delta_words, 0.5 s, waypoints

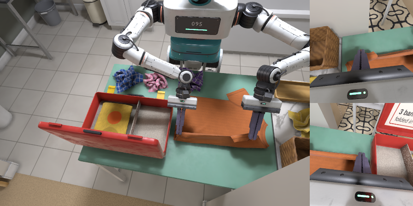R 33 866 346, -14 67 -73, -98 0 18, 2. L 329 796 287, -12 77 -63, -98 0 19, 3. Base. Camera 932, -8 86 50, 100 9 0

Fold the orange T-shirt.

R right 1 down 1 away 1 tipaway 0 close 2 L right 2 down 5 away 6 tipaway 0 close 3 B500500500
